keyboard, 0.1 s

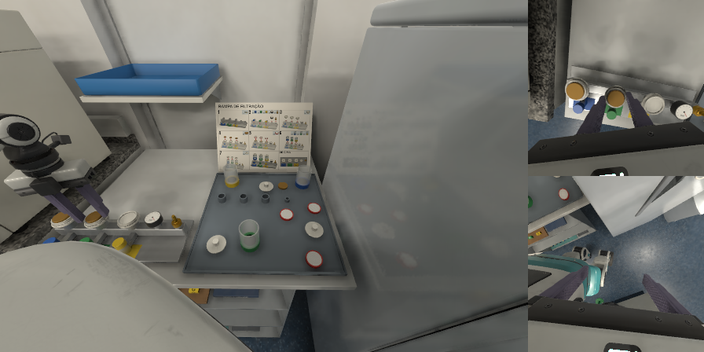R 255 192 -135, 0 100 0, 85 0 -52, 128. L -493 409 316, 0 100 0, 94 0 34, 48. Base. Head 31 40. Camera 1371, 0 64 77, 100 0 0

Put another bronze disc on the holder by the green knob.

L> z6
